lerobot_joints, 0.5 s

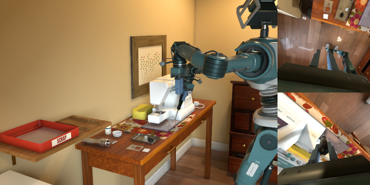R joints 66 35 -76 98 -125 85 9, 519 -146 947, 30 -3 -95, -75 61 -25, 25. L joints 92 77 -80 123 97 -99 46, 359 328 1095, 1 0 -100, 1 -100 0, 24. Torso joints 469. Base. Camera -138 1598 1382, 48 -85 -21, -87 -49 -2
{"right_j1.pos": 66.1, "right_j2.pos": 35.1, "right_j3.pos": -76.4, "right_j4.pos": 98.4, "right_j5.pos": -125.1, "right_j6.pos": 85.2, "right_j7.pos": 9.0, "right_grip.pos": 23, "left_j1.pos": 91.9, "left_j2.pos": 77.2, "left_j3.pos": -80.0, "left_j4.pos": 122.5, "left_j5.pos": 96.7, "left_j6.pos": -99.3, "left_j7.pos": 46.3, "left_grip.pos": 22, "t1.pos": 468.7, "forward.pos": 0.0, "left.pos": 0.0, "turn_left.pos": 0.0}

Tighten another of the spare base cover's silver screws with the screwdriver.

{"right_j1.pos": 73.4, "right_j2.pos": 36.2, "right_j3.pos": -85.9, "right_j4.pos": 98.1, "right_j5.pos": -120.3, "right_j6.pos": 79.5, "right_j7.pos": -50.1, "right_grip.pos": 0, "left_j1.pos": 91.9, "left_j2.pos": 77.2, "left_j3.pos": -80.0, "left_j4.pos": 122.5, "left_j5.pos": 96.7, "left_j6.pos": -99.3, "left_j7.pos": 46.3, "left_grip.pos": 23, "t1.pos": 468.8, "forward.pos": 0.0, "left.pos": 0.0, "turn_left.pos": 0.0}
